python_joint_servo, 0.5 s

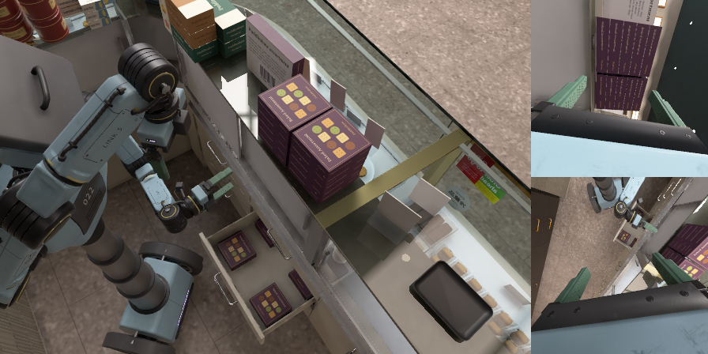R joints 148 -10 -108 41 150 -115 56, 353 50 1352, 0 0 -100, 0 100 0, 110. L joints 1 11 -42 116 -85 -96 -26, 386 240 909, 62 78 4, 6 -10 99, 110. Torso joints 570. Camera 615 -345 2019, -9 49 -87, 98 22 2
right.servo_j([2.580, -0.177, -1.891, 0.715, 2.610, -2.009, 0.969])
right.gripper.move(0.110)
left.servo_j([0.020, 0.191, -0.728, 2.019, -1.485, -1.669, -0.446])
left.gripper.move(0.110)
torso.move(0.570)

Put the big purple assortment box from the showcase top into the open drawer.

right.servo_j([2.580, -0.177, -1.892, 0.717, 2.610, -2.007, 0.970])
left.servo_j([0.196, 0.077, -0.394, 2.008, -1.758, -1.707, -0.869])
